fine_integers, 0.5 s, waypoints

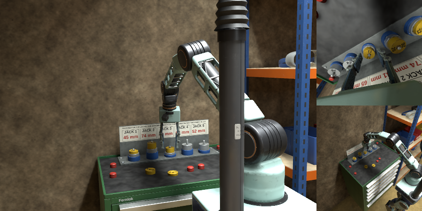R 677 63 70, 20 -4 -98, 25 97 1, 54. Base. Camera -647 432 440, 96 -23 -13, -24 -97 -3
67742,6279,7015,3670,29151,-184,5407,0,0,0

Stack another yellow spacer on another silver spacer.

59828,10971,9697,1427,29351,-23,5406,-22,-2,0
